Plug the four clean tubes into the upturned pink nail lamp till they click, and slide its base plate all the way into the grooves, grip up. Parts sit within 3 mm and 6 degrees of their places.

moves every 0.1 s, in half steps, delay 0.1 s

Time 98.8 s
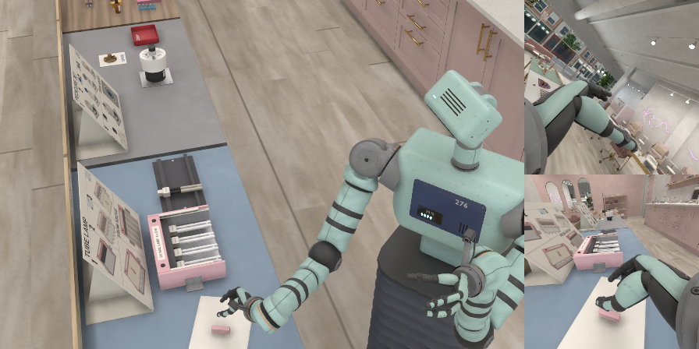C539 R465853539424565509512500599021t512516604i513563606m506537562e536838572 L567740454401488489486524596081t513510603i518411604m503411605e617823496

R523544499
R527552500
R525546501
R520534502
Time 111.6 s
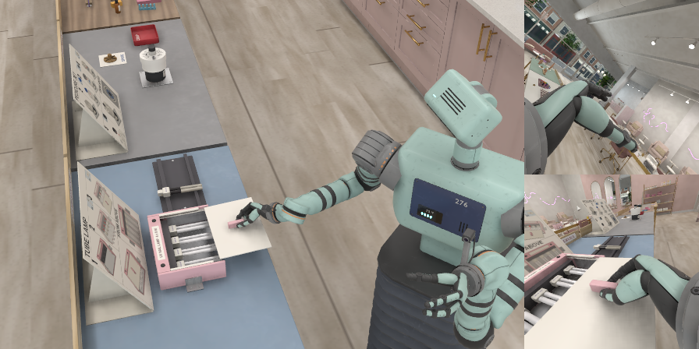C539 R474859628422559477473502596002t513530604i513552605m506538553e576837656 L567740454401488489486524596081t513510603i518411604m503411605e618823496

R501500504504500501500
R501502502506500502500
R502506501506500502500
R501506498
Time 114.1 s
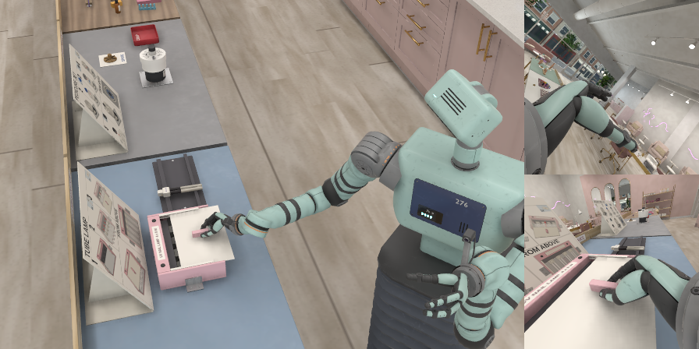C539 R445862620421559481475497597002t514530604i513551605m506538553e548842644 L567740454401488489486524596081t513510603i518411604m503411605e618823496

R476498495
R486498498
R492498500
R496498501
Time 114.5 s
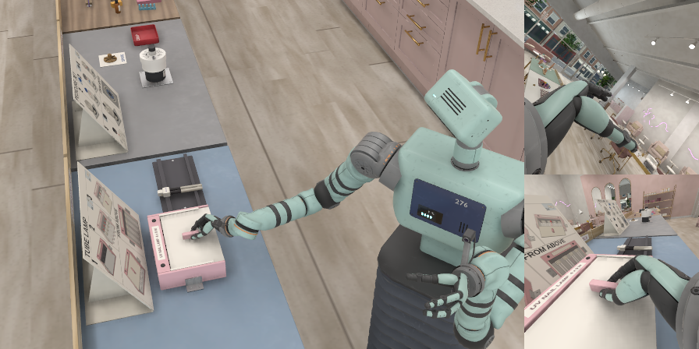C539 R439862619421559481475497597002t514530604i513551605m506538553e543841641 L567740454401488489486524596081t513510603i518411604m503411605e618823496

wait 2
Rt501507498i501494499
Rt500502500i500498500
Rt500499500i500501500
Rt500499500
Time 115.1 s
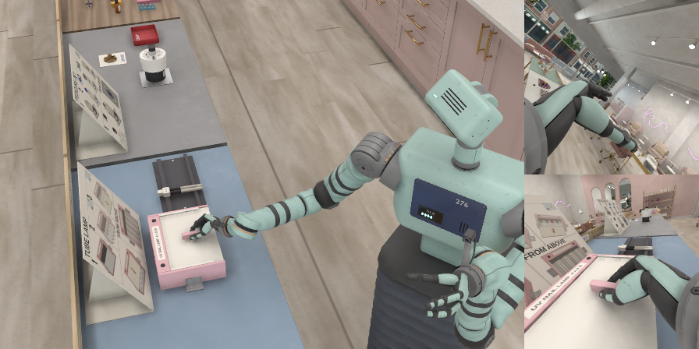C539 R438862619421559481475497597004t513528605i513552605m506538553e543841641 L568740454401488489486524596081t513510603i518411604m503411605e618823496

R500498500t500499500i500502500
Rt500498500i500503500
Rt500492500i500506500m500500501
Rt499490499m500499505
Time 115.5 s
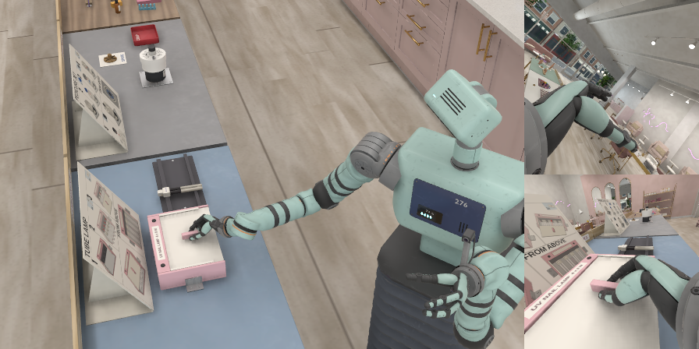C539 R438862619421559481475497597007t514527605i513554605m506538553e542841640 L567740454401488489486524596081t513510603i518411604m503411605e618823496

Rt499490499
Rt498493499m500500505
R504494499t499495500i500501501m499501504
R506480500t499497500m499501504
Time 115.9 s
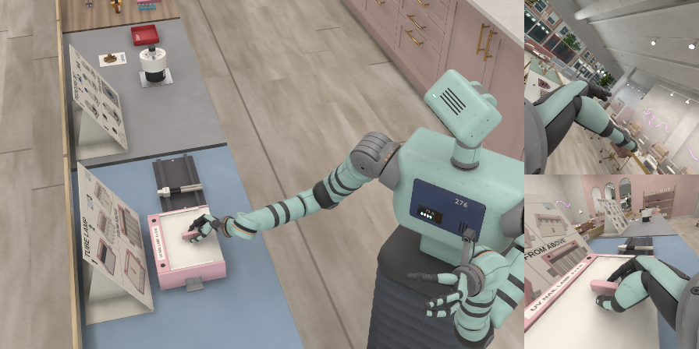C539 R438862619421559481475497597019t513517604i513559605m506537558e542841640 L567740454401488489486524596081t513510603i518411604m503411605e618823496

R511462503t500501500i500501500m499500504
R525444507498500499500t500503501m500500502
R536430511499500498500t500504501m500499501
R543422511499500496500
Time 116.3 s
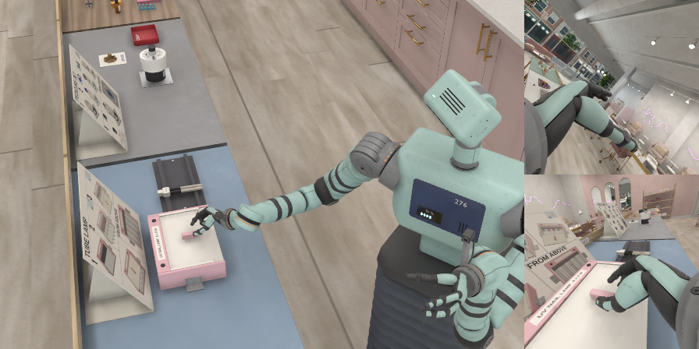C539 R441854620422559481475498597019t513517604i513560605m505537562e543840643 L567740454401488489486524596081t513510603i518411604m503411605e618823496

R543420511499502496500
R535434508499502496500
R525450506499500498500
R514472502
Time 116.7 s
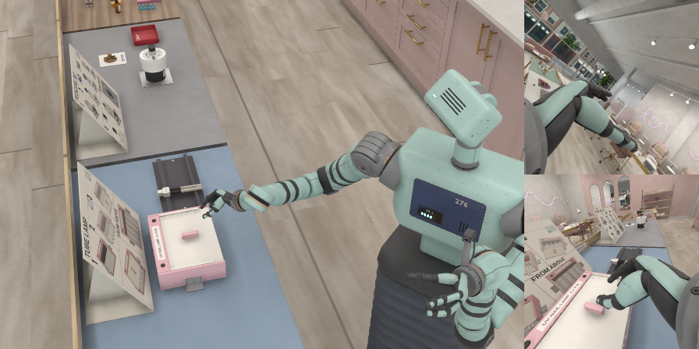C539 R449839622423561481476500597017t513519605i513560605m505537562e544835651 L567740454401488489486524596081t513510603i518411604m503411605e618823496

hold
R504496501
hold
hold
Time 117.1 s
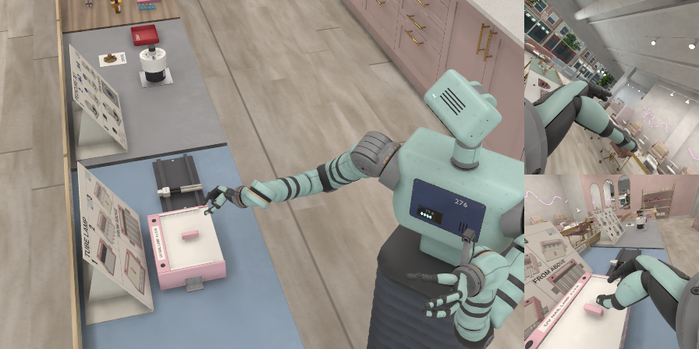C539 R450837622424561481475500597017t513519605i513560605m505537562e544834652 L567740454401488489486524596081t513510603i518411604m503411605e618823496

hold
hold
hold
hold
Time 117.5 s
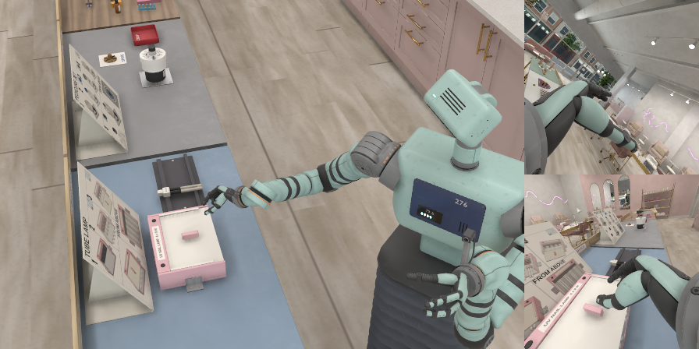C539 R450837622424561481475500597017t513519605i513560605m505537562e544834652 L567740454401488489486524596081t513510603i518411604m503411605e618823496

hold
hold
hold
hold
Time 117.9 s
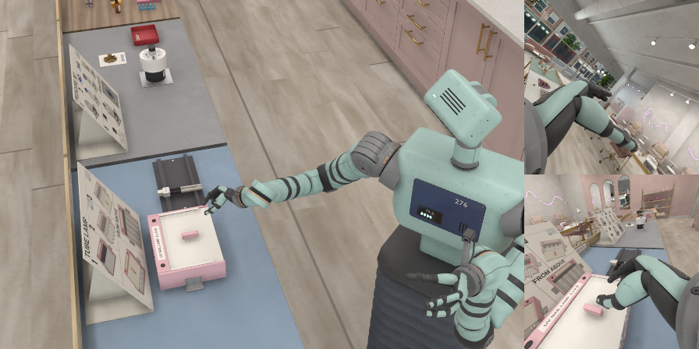C539 R450837622424561481475500597017t513519605i513560605m505537562e544834652 L567740454401488489486524596081t513510603i518411604m503411605e618823496

done
